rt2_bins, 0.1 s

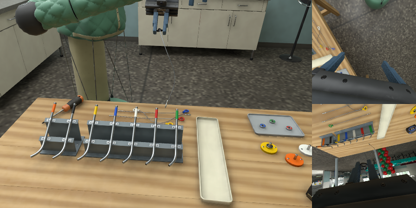R 885 -440 346, 41 -65 -64, 84 54 -1, 21. L 814 -66 384, 0 0 -100, 0 100 0, 110. Camera 1365 -1078 568, -51 67 -54, 79 62 2

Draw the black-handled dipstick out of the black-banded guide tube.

0 145 132 125 128 128 127 254 128 128 128 128 128 128 0
